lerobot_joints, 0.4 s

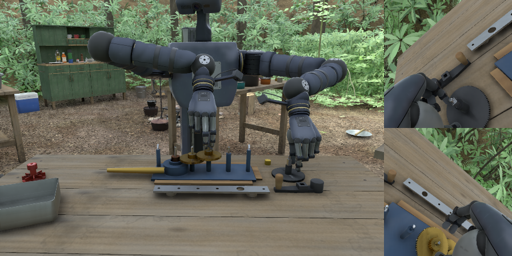R joints 105 31 -105 110 63 -80 96, 548 -93 106, 0 0 -100, 98 -21 0, 39, tips 15 20 124, 24 74 125, 6 74 125, -10 41 66, -21 39 60. L joints 86 43 -94 100 -124 60 -125, 606 148 36, -1 0 -100, -98 21 1, 20, tips 15 -22 124, 15 -71 126, 6 -44 74, -10 -40 66, -22 -39 59. Torso joints 586. Base. Camera 1305 -274 360, -95 17 -27, 18 98 -1
{"right_j1.pos": 105.4, "right_j2.pos": 30.8, "right_j3.pos": -105.3, "right_j4.pos": 110.3, "right_j5.pos": 62.7, "right_j6.pos": -80.4, "right_j7.pos": 96.1, "right_grip.pos": 41, "right_thumb_x.pos": 14.9, "right_thumb_y.pos": 19.9, "right_thumb_z.pos": 124.3, "right_index_x.pos": 23.6, "right_index_y.pos": 74.2, "right_index_z.pos": 125.3, "right_middle_x.pos": 6.3, "right_middle_y.pos": 74.2, "right_middle_z.pos": 125.2, "right_ring_x.pos": -10.3, "right_ring_y.pos": 40.7, "right_ring_z.pos": 65.8, "right_little_x.pos": -21.2, "right_little_y.pos": 39.4, "right_little_z.pos": 59.5, "left_j1.pos": 85.6, "left_j2.pos": 42.6, "left_j3.pos": -93.7, "left_j4.pos": 99.8, "left_j5.pos": -123.7, "left_j6.pos": 59.9, "left_j7.pos": -125.1, "left_grip.pos": 21, "left_thumb_x.pos": 14.8, "left_thumb_y.pos": -22.4, "left_thumb_z.pos": 124.4, "left_index_x.pos": 15.3, "left_index_y.pos": -71.3, "left_index_z.pos": 125.5, "left_middle_x.pos": 6.2, "left_middle_y.pos": -43.8, "left_middle_z.pos": 74.4, "left_ring_x.pos": -9.7, "left_ring_y.pos": -40.4, "left_ring_z.pos": 65.9, "left_little_x.pos": -21.6, "left_little_y.pos": -39.2, "left_little_z.pos": 59.3, "t1.pos": 586.0, "forward.pos": 0.0, "left.pos": 0.0, "turn_left.pos": 0.0}

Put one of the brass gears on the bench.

{"right_j1.pos": 104.0, "right_j2.pos": 30.6, "right_j3.pos": -106.5, "right_j4.pos": 110.5, "right_j5.pos": 60.8, "right_j6.pos": -79.6, "right_j7.pos": 97.4, "right_grip.pos": 41, "right_thumb_x.pos": 15.0, "right_thumb_y.pos": 19.9, "right_thumb_z.pos": 124.3, "right_index_x.pos": 23.5, "right_index_y.pos": 74.0, "right_index_z.pos": 124.9, "right_middle_x.pos": 6.2, "right_middle_y.pos": 74.2, "right_middle_z.pos": 125.5, "right_ring_x.pos": -10.3, "right_ring_y.pos": 40.7, "right_ring_z.pos": 65.8, "right_little_x.pos": -21.5, "right_little_y.pos": 39.4, "right_little_z.pos": 58.9, "left_j1.pos": 85.6, "left_j2.pos": 42.6, "left_j3.pos": -93.7, "left_j4.pos": 99.7, "left_j5.pos": -123.7, "left_j6.pos": 59.8, "left_j7.pos": -125.2, "left_grip.pos": 21, "left_thumb_x.pos": 14.9, "left_thumb_y.pos": -22.3, "left_thumb_z.pos": 124.5, "left_index_x.pos": 14.5, "left_index_y.pos": -70.8, "left_index_z.pos": 125.5, "left_middle_x.pos": 6.2, "left_middle_y.pos": -43.8, "left_middle_z.pos": 74.3, "left_ring_x.pos": -9.9, "left_ring_y.pos": -40.6, "left_ring_z.pos": 66.1, "left_little_x.pos": -21.4, "left_little_y.pos": -39.1, "left_little_z.pos": 59.8, "t1.pos": 586.2, "forward.pos": -0.1, "left.pos": 0.0, "turn_left.pos": 0.0}
